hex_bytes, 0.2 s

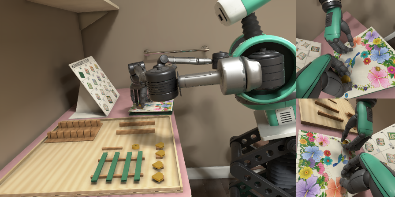R 0 351 1284, -1 100 0, -74 -1 -67, 8, tips 15 36 124, 21 58 125, 4 60 125, -13 60 122, -28 62 109. L -50 341 1175, 0 100 1, 4 1 -100, 15, tips 14 -30 124, 21 -58 125, 5 -63 125, -12 -55 122, -27 -57 109. Base. Camera 385, -2 26 97, 100 7 0

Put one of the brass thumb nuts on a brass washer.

800800800800800800A897FD7E4805801812803800800800800800800800800800800800800800800800FFE800800800800800800800800800800800800800800800800800800
